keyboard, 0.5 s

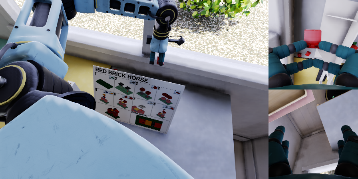R 470 276 -191, 0 100 0, -77 0 64, 112, tips 19 -66 131, 19 66 131, -19 66 131, -19 -66 131. L 96 442 408, 0 100 0, -13 1 -99, 20, tips 19 17 109, 19 -19 110, -19 -6 103, -19 6 103. Base. Head 40 60. Camera 725, 0 87 50, 100 0 0

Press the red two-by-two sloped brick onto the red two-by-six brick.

L> a7 r27 s18 q2 x15
